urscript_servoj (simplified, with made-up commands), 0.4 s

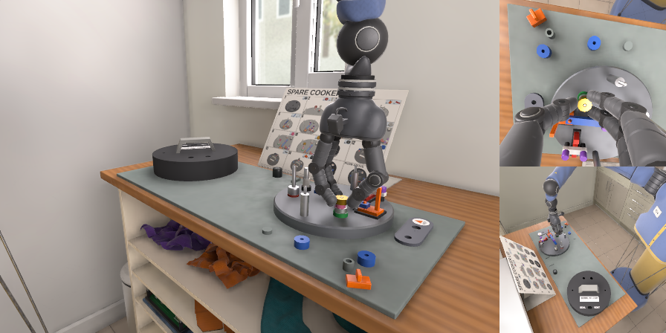R joints 107 46 -116 104 -72 9 35, 755 -304 72, -1 4 -100, -37 93 4, 15, tips 0 -20 176, 15 16 178, -15 19 178. Torso joints 716. Base. Camera 362 -701 278, 43 86 -27, 89 -45 -1
servoj([1.8627, 0.8055, -2.0230, 1.8207, -1.2643, 0.1561, 0.6117])
rq_move(230)
set_thumb([0.000, -0.020, 0.176])
set_index([0.015, 0.016, 0.178])
set_middle([-0.015, 0.019, 0.178])
set_torso([0.716])
set_base([0.000, 0.000, 0.0000])

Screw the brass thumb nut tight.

servoj([1.9634, 0.7672, -2.0625, 1.8593, -1.2673, 0.2208, 0.7047])
rq_move(215)
set_thumb([0.000, -0.024, 0.176])
set_index([0.015, 0.024, 0.178])
set_middle([-0.015, 0.023, 0.178])
set_base([0.000, 0.000, -0.0001])
